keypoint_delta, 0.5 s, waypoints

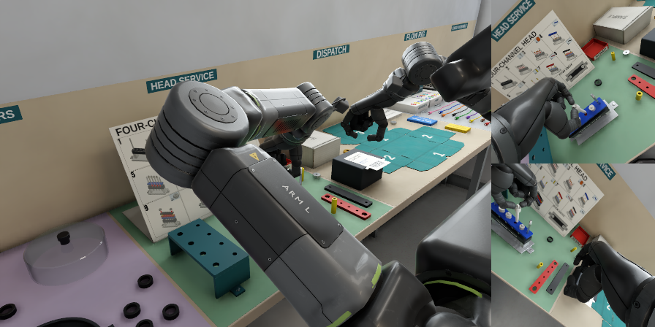R 281 337 828, 0 100 0, -77 0 64, 13, tips 17 27 106, 18 67 108, 6 43 74, -10 40 66, -21 39 59. L 81 379 735, 7 100 5, 51 1 -86, 3, tips 18 -33 107, 19 -58 108, 7 -44 66, -10 -42 59, -21 -41 53. Base. Camera 1390, -2 43 90, 100 4 0

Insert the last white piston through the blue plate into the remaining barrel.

R500501500504499498497499504t499500500i500500500m500501500r500500500l500500499 L500506500497500505501500497t500499499i501503498m500500500r500500500l500500499 B500500500
